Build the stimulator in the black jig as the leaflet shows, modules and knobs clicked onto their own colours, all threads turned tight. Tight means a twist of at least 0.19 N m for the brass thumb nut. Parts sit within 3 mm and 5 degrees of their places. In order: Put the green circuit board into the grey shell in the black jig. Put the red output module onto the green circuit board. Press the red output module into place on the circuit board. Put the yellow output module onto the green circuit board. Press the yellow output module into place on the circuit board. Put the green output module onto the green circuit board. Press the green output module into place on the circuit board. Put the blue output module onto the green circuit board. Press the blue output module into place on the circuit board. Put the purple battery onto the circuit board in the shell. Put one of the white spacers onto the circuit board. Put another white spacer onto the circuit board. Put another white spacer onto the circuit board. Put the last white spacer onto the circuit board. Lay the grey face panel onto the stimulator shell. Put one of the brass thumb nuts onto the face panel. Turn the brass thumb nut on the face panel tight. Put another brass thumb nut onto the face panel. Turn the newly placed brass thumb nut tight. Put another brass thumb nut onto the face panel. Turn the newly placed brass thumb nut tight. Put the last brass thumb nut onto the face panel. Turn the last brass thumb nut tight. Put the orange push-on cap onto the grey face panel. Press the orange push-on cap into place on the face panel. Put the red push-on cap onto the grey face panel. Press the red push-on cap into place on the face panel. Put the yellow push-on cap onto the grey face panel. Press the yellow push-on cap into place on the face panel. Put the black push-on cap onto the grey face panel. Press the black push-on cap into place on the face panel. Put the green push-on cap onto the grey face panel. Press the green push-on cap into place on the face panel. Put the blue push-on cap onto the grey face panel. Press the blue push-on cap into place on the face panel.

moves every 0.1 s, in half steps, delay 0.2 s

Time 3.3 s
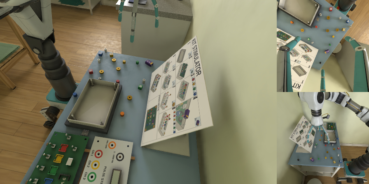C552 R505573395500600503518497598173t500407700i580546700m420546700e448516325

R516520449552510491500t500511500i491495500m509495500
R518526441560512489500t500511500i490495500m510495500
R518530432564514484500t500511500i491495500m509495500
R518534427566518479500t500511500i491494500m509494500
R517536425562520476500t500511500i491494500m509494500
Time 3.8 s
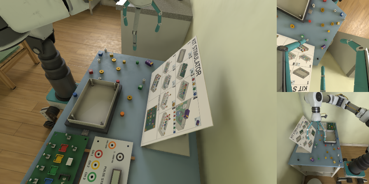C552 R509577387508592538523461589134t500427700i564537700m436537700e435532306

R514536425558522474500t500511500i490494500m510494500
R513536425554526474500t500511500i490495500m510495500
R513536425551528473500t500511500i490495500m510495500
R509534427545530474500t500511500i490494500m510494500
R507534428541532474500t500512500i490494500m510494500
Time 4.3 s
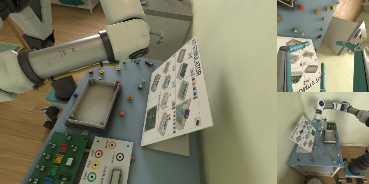C552 R514583373531565569524424561100t500445700i549528700m451528700e411552289

R505532427536536474500t500512500i490494500m510494500
R502532427533540476500t500512500i490494500m510494500
R500530428526544480500t500512500i489494500m511494500
R499528430521544484500t500512500i489494500m511494500
R497524434517544489500t500512500i489494500m511494500
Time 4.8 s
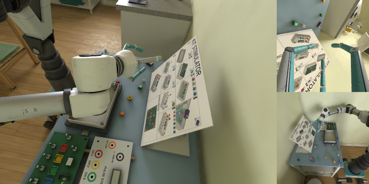C552 R517588358558539571522408533063t500464700i533519700m467519700e388560284

R496522437513542491500t500506500i495497500m505497500
R493518440509542495500t500504500i495497500m505497500
R492516441505542502500t500505499i495497499m505497499
R489516440501544506500t500511497i487492496m513492496
R489510440500542509500t500499500i499499500m501499500
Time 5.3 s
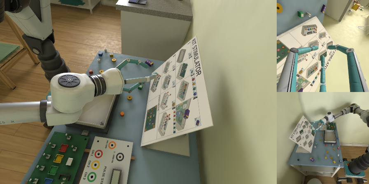C552 R518592343579529554524404517037t500476700i522513700m478513700e373558283

R488506447497538511500t500496501
R487504455495532512500i506504502m494504502
R487502457494530514500
R483504455494530519500
R480504449492530524500
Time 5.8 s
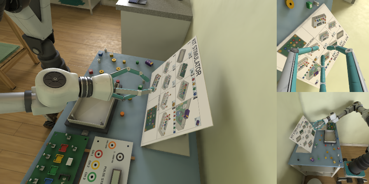C552 R516595330588536531534407511035t500476700i521512699m479512699e366552284

R476506447492530527500
R472504447490528528500
R468506449491526530500
R464504449491524530500
R459504447491522534500
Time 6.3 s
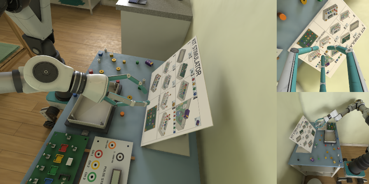C552 R511598317585552511552415507036t500476700i521512700m479512700e363547284

R452502444490522537500
R444502441492520540500
R434504440494518544500
R424506438496516548500
R418508439497514549500
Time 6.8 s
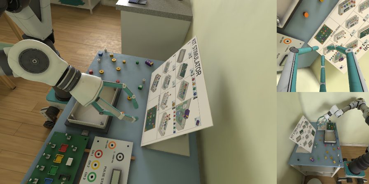C552 R500600304569573495573431502036t500476700i521512700m479512700e361543285

R413510438499512550500
R409516439502512551500
R407520440506510549500
R407526443507510548500
R408532447508508545500
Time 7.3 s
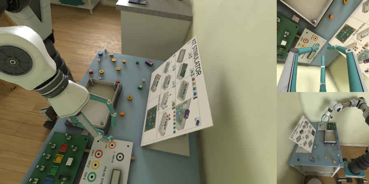C552 R481605290539592491592460495036t500476700i521512700m479512700e361541285

R414534453511508542500
R425532460510506536500
R438528467509504529500
R448524475506504524500
R458520479506504520500
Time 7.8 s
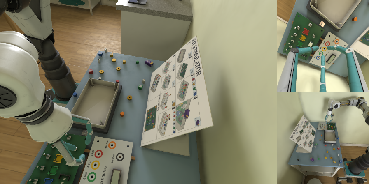C552 R462613280512599496599488489036t500476700i521512700m479512700e361541285

R464518483507504517500
R471512488505502513500
R481506494
hold
R496498502
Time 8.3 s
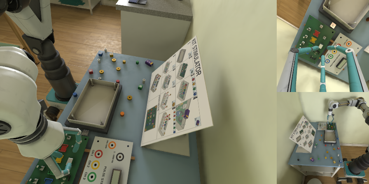C552 R455617276500600500599500487036t500476700i521512700m479512700e362542285

hold
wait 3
R498494505
hold
hold
hold
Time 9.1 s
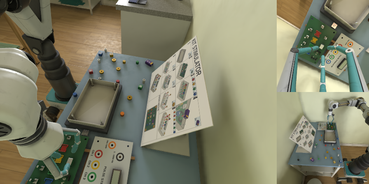C552 R454617277500600500599500486036t500476700i521512700m479512700e362542285

hold
R495514503
R491534500
R488556499
R488566499
R491562500
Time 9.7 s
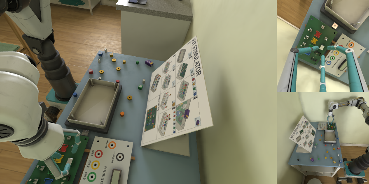C552 R453621276500600500599500486036t500476700i521512700m479512700e361541285

R494548501
R496528502
hold
hold
Rt500503500i498498500m502498500
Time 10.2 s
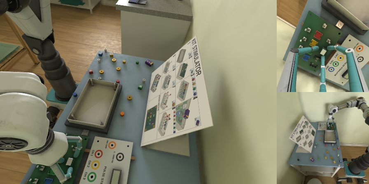C552 R452631276500600500599500487036t500476700i521512700m479512700e362541285

Rt500509500i493496500m507496500
Rt500512500i490494500m510494500
Rt500506500i494497500m506497500
Rt500502498i494497497m506497497
Rt500508495i485492493m515492493
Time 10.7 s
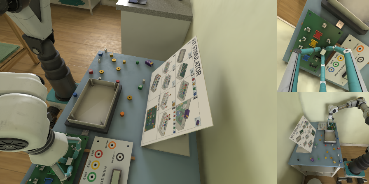C552 R452631276500600500599500487020t500487700i516508700m484508700e362541285

Rt500516492i475487488m525486488
Rt500516493i474487488m526487488
Rt500515495i475488489
Rt500514495
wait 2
R499476503
R499454503
R502422508
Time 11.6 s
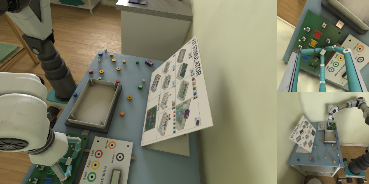C552 R452631276500600500599500486016t500489697i514506698m485506698e361541285

R506402520i474489489m526489489
R518408547500502500500
R531428576
R542458600
R549478614
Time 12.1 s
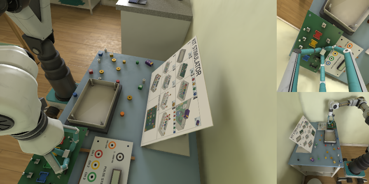C552 R455615282501600500599499486016t500489697i514506698m485507698e362542285

R550490621501502502500
R552496624e593606501
R552496624500504500500e599596509
R552496624e602572514
R551496622e598542514
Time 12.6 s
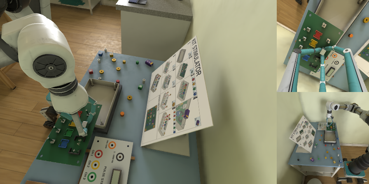C552 R465613306500600500599500484016t500489697i514506698m485507698e379562284

R550496616t500513495i474490489m526489489e593514514
R543498604e579496513
R536502590501502502500e565488511
R525508568e545488508
R517512545e528492506
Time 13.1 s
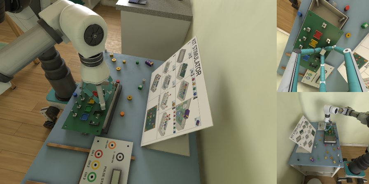C552 R475613329500600500599500483016t500489697i514506698m485507698e399567287

R510510527
hold
Ri473491489m527490489
hold
hold
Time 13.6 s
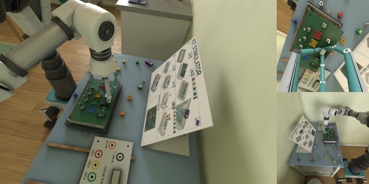C552 R478615334499600500598501483016t500489697i514506698m485507698e403566288

R489502513499500503500
R481506524499500507500
R476510531
R479510529
R484510522499500503500
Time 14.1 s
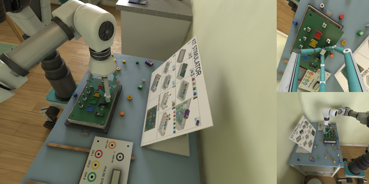C552 R476616337497600500598503483016t500489697i514507698m485507698e404567288

R490512512
R497514506
R497514504
hold
Rt500513496m528491489
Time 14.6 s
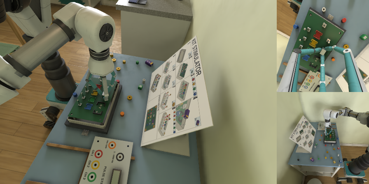C552 R474620339496600500598504483016t500489697i514507698m485507698e404568289

R499498503
R499498503
hold
hold
R499488503
R499478503
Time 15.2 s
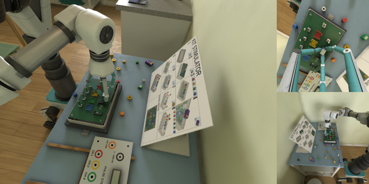C552 R474620339496600500598504483016t500489697i514507698m486507698e404569289

R499472503
R498474501
R498480501t500512495i472491488m528491488
hold
hold
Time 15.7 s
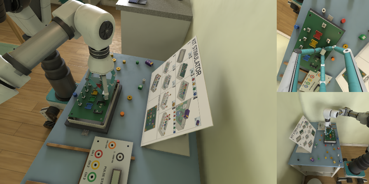C552 R474617339496600500598504483016t500489697i514507698m486508698e404568289

hold
hold
R500502504500500504500e505496502
R500508504499502507500e511494503
R500512504499502507500e507492501
R499512503e499492498
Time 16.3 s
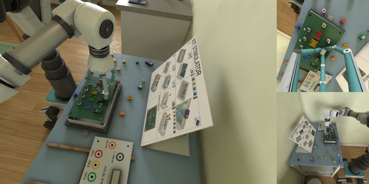C552 R474617339494600500598506483016t500490697i514507698m486508698e405567289

R499512503e494494497
R499512503
Rt500511496i471492488m529490488
hold
hold
